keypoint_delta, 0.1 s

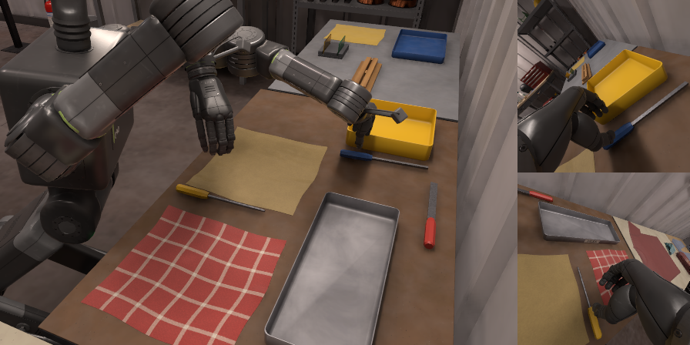R -80 465 747, 1 100 0, 37 0 -93, 35, tips 15 22 124, 21 72 125, 4 72 126, -12 72 122, -28 74 109. L 264 543 896, 10 97 22, -42 25 -87, 35, tips 15 -22 124, 21 -72 125, 4 -72 126, -12 -73 122, -28 -75 109. Base. Camera 607, 0 59 81, 100 0 0

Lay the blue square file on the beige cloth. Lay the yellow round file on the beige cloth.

R485521497507501503489501497t500500500i500500500m500500499r500500500l500500500 L500500500498501496502499504t500500500i500500500r500500500l500500500 B500500500
